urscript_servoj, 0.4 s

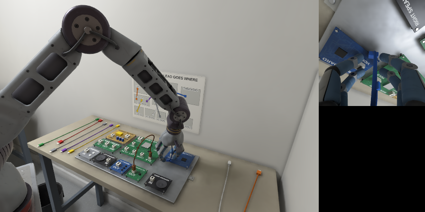R joints 14 38 99 23 44 168, 879 -80 49, 8 26 -96, -94 33 1, 32, tips 18 -24 146, 18 24 147, -18 24 147, -18 -24 147. Torso joints 355. Base. Camera 435 -581 531, 57 74 -35, 80 -60 3
servoj([0.2528, 0.6701, 1.7360, 0.3981, 0.7614, 2.9339])
rq_move(190)
set_thumb([0.018, -0.024, 0.146])
set_index([0.018, 0.024, 0.147])
set_middle([-0.018, 0.024, 0.147])
set_ring([-0.018, -0.024, 0.147])
set_torso([0.355])
set_base([0.000, 0.000, 0.0000])

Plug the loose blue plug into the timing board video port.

servoj([0.3061, 0.6654, 1.7827, 0.5878, 0.7434, 2.7935])
set_thumb([0.018, -0.023, 0.146])
set_base([0.000, 0.000, -0.0001])
